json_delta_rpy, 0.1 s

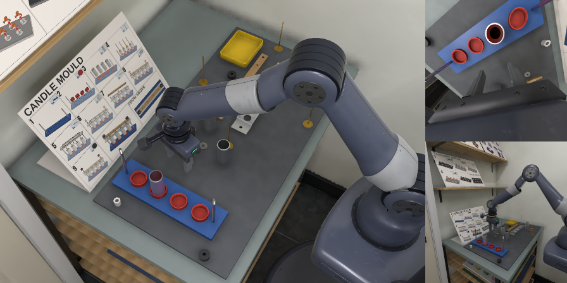R 555 185 128, 0 0 -100, 100 -10 0, 52. Base. Camera 102 642 1166, 34 -44 -83, -79 -62 1

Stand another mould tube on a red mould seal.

{"arm": {"position": {"x": -7.8, "y": -19.3, "z": -1.1}, "rotation": {"roll": 0.1, "pitch": 0.0, "yaw": -1.6}}}
